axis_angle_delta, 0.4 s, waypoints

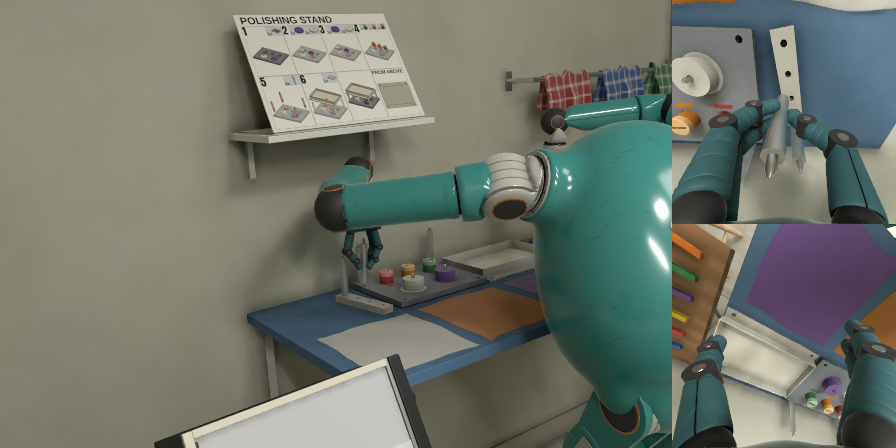R 464 -180 181, -1 0 -100, -73 68 1, 126, tips 0 -75 146, 12 74 147, -12 74 147. L 504 364 111, 5 0 -100, -19 98 -1, 6, tips 0 10 145, 12 -12 146, -12 -12 146. Base. Camera -974 928 558, 93 -31 -21, -33 -94 -7

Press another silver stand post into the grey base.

right position: 0.0 0.1 0.0; rotation: -0.01 -0.03 -1.00 0.5
left position: -2.4 -3.2 0.1; rotation: 0.54 -0.27 0.80 0.6; gripper: 0.0; thumb: 0.0 -2.6 -1.5; index: 0.0 2.1 -1.0; middle: 0.0 2.0 -1.0
base: 0.0 0.0 0.0
